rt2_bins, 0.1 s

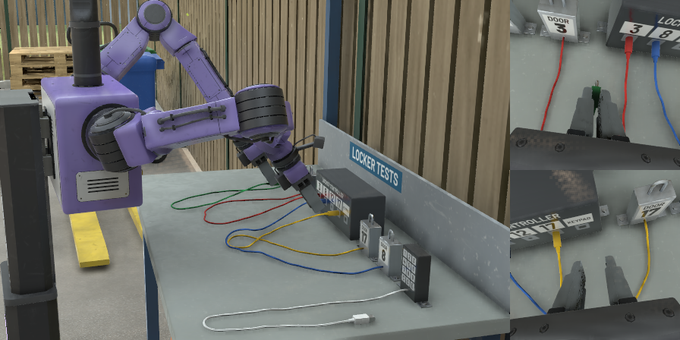R 552 -137 976, 54 -8 -84, -15 -99 0, 29. L 553 130 965, 53 -10 -84, -18 -98 0, 11. Base. Camera -169 -1589 1506, 35 90 -27, 93 -36 0

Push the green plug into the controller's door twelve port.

0 122 110 127 128 128 127 175 131 112 128 129 129 131 254 128 128 128
